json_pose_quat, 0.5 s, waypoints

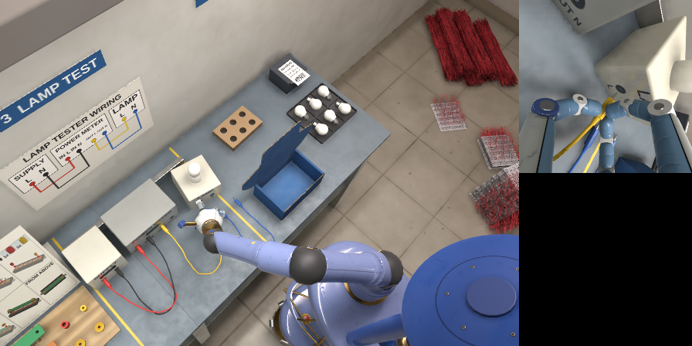R 563 340 44, 66 -19 -72, 32 -80 50, 8, tips 0 -14 132, 8 4 130, -11 8 131. Base. Camera 68 539 1437, 33 -29 -90, -54 -84 7
{"arm": {"position": [0.563, 0.340, 0.044], "rotation": [0.194, 0.895, 0.248, 0.317], "gripper": 0.008, "thumb": [0.000, -0.014, 0.132], "index": [0.008, 0.004, 0.130], "middle": [-0.011, 0.008, 0.131]}, "base": [0.000, 0.000, 0.000]}

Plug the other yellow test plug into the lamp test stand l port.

{"arm": {"position": [0.573, 0.337, 0.042], "rotation": [0.192, 0.894, 0.249, 0.318], "gripper": 0.000, "thumb": [0.000, -0.011, 0.130], "index": [0.008, 0.005, 0.130], "middle": [-0.008, 0.003, 0.128]}}
